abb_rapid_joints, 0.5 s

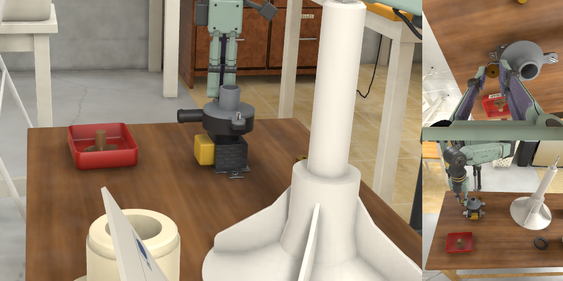R joints -48 99 77 107 78 100 141, 688 -56 779, 0 0 -100, 39 92 0, 24. Torso joints 474. Camera 1211 951 1106, -42 -83 -35, -90 44 4
MoveAbsJ [-47.7,98.9,76.7,107.3,77.5,99.7,141.4], vmax, fine, tool0;
g_MoveTo 23.8;
Set_torso [473.7];

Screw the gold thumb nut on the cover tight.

MoveAbsJ [-47.6,98.9,76.8,107.4,77.5,99.9,141.5], vmax, fine, tool0;
g_MoveTo 38.9;
